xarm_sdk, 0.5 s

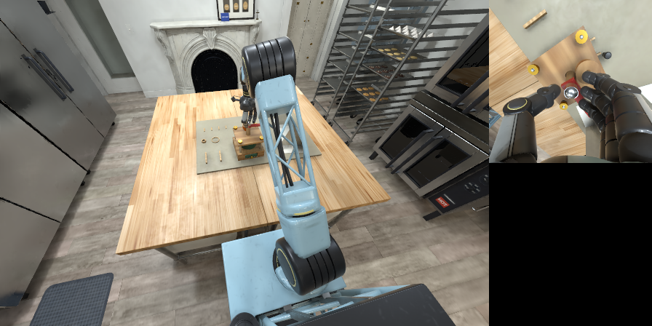R 843 -23 1163, 0 0 -100, 83 -55 0, 36, tips 0 -30 176, 30 29 178, 0 29 178, -30 28 178. Base. Camera 15 187 1791, 62 -14 -77, -22 -98 0
arm.set_servo_cartesian([843.3, -23.5, 1162.6, 179.9, 0.1, 56.5])
arm.set_gripper_position(200)
arm.move_thumb(0.0, -30.4, 175.8)
arm.move_index(30.3, 28.6, 177.9)
arm.move_middle(0.0, 28.9, 178.2)
arm.move_ring(-30.3, 28.1, 178.1)
base.move(0.0, 0.0, 0.0)

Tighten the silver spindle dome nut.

arm.set_servo_cartesian([842.7, -24.9, 1161.9, 180.0, -0.1, 109.5])
arm.move_thumb(0.0, -30.1, 176.0)
arm.move_index(30.3, 28.8, 177.8)
arm.move_middle(0.0, 28.7, 178.2)
arm.move_ring(-30.3, 28.4, 178.2)
base.move(-0.1, 0.0, 0.0)
